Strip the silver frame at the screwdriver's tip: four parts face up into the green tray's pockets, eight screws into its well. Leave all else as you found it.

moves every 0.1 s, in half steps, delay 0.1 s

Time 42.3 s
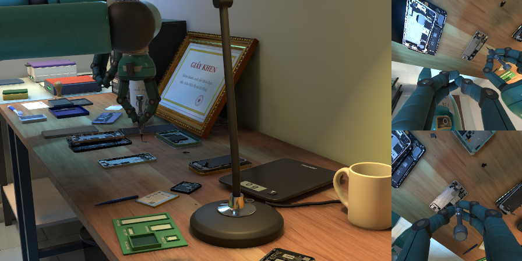C514 R463573562500600499597500475006t500490645i512512646m488512646e470514488 L442551585483590459570482431000t500505644i512497646m488497646e389506648

L502508512504534489500t500499500
L502510512502534489500i500501500
L504508512502534489500
L504508513502534489500m500502499
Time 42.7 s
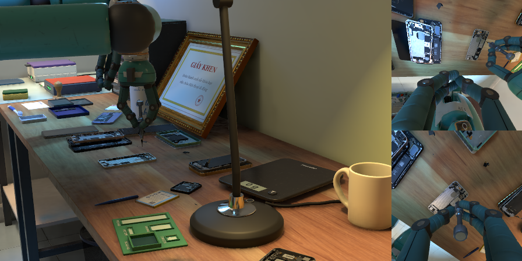C514 R463574562500600500597500475006t500490645i512512646m488512646e470514488 L443553588481592466549479415000t500506645i512496646m488497646e390507646

L502508512500534490500
L502510510500534490500
L504508510500534490500
L504508510500534490500
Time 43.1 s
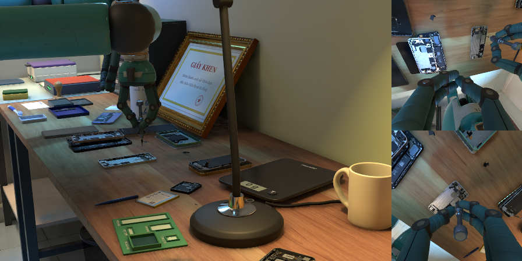C514 R463574562500600500597500475006t500490645i512512646m488512646e470514488 L443555591480594471524476406000t500506645i512496646m488497646e391508646

L504510510498534490500
L504510510496534490500
L504510510496534490500
L504510510496534490500
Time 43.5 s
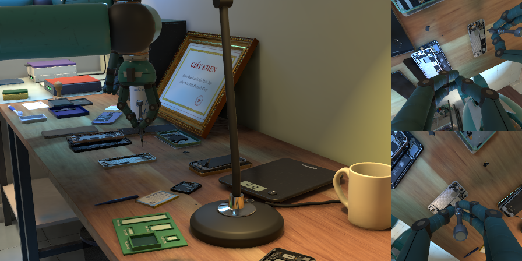C514 R463574562500600500597500475006t500490645i512512646m488512646e470514488 L444557593480595475498474404000t500506645i512496646m488497646e392510645

L504510510496534490500
L503510508494534491500
L506514509494532491500
L515534516497522492500
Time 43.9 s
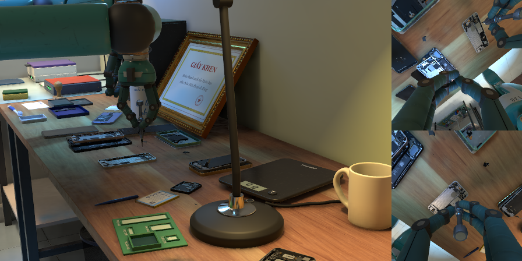C514 R463574562500600500597500475006t500490645i512512646m488512646e470514488 L445559595480595477472472408000t500506645i512496646m488497646e392512645

L526556522497512496500
L537576518
L542584511
L543582505
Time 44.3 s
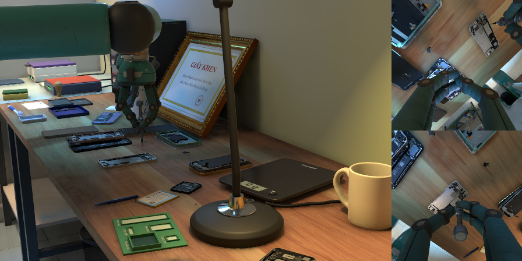C514 R463574562500600500597500475006t500490645i512512646m488512646e470514488 L451572598480595476467471410000t500506645i512496646m488497646e394517644

L541574503502500498500
L533562503
L525546502
L512524502
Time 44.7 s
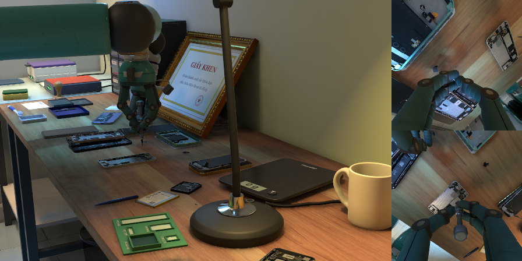C514 R463574562500600500597500475006t500490645i512512646m488512646e470514488 L460587599480595477466471410000t500506645i512496646m488497646e400526636

L504508499
hold
hold
hold
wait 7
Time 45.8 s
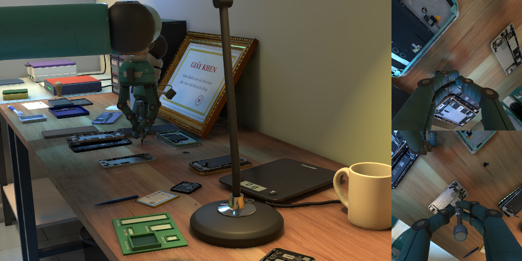C514 R463574562500600500597500475006t500490645i512512646m488512646e470514488 L460588599481595477467472410000t500506645i512496646m488497646e400527635

hold
hold
hold
hold
hold
hold
hold
hold
Rt500513494m500487494
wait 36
R500500500500512500500
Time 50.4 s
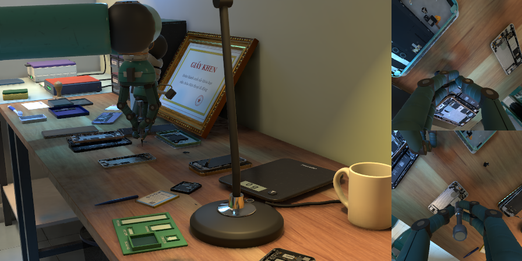C514 R463574562500600500597500475005t500490645i512512646m488512646e470514488 L460588599481595477466472410000t500506645i512496646m488497646e400527635

R500500500500526500500
R500500502500534500500
R500500502500534500500
R500500502500534500500
